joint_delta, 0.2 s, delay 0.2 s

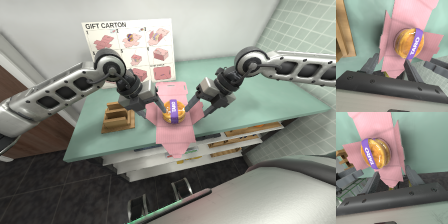R joints 89 82 -93 133 -82 62 65, 335 -214 876, 13 43 -89, -26 -85 -45, 70. L joints 72 17 -72 102 -97 82 64, 382 -62 874, -6 -40 -92, -27 -88 40, 70. Torso joints 326. Base. Head -19 50. Camera 113 -25 1195, 61 -21 -77, -32 -95 0

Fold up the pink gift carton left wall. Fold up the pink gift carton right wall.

R505444504497472521563480 L542447410563337535638472 B500500500
